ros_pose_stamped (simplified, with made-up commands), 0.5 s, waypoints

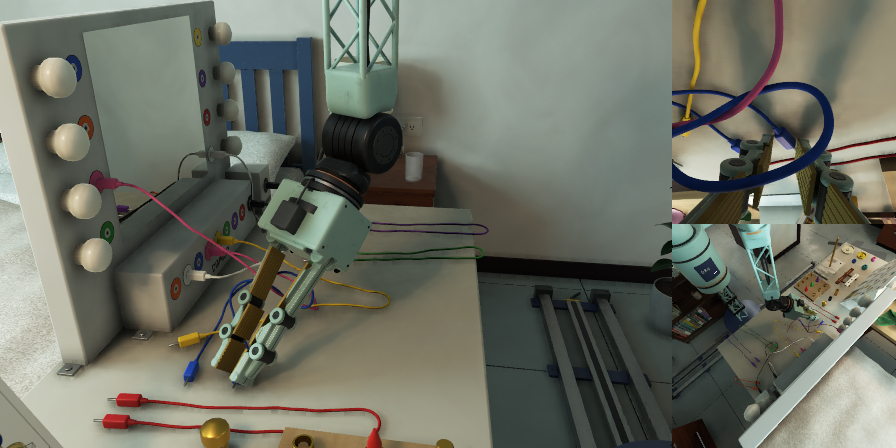R 818 316 30, 39 59 -71, -83 56 0, 27. Camera 585 869 479, 17 -90 -41, -98 -17 -2
pose: {position: {x: 0.8185, y: 0.3157, z: 0.0299}, orientation: {x: -0.435, y: 0.815, z: 0.179, w: 0.338}}
gripper: {position: 0.0273}

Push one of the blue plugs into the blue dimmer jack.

pose: {position: {x: 0.8146, y: 0.3048, z: 0.0301}, orientation: {x: -0.503, y: 0.796, z: 0.180, w: 0.285}}
